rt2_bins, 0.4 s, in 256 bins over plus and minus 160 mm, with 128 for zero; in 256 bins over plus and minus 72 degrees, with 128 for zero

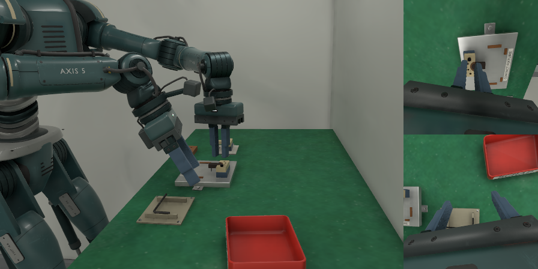R 499 -263 107, 47 10 -88, 21 -98 0, 80. L 519 -33 76, 1 1 -100, -95 31 -1, 16. Base. Camera 654 -930 336, -19 95 -23, 98 19 -4

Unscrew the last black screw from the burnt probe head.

0 128 128 128 128 128 128 70 129 126 123 128 128 116 219 128 128 128
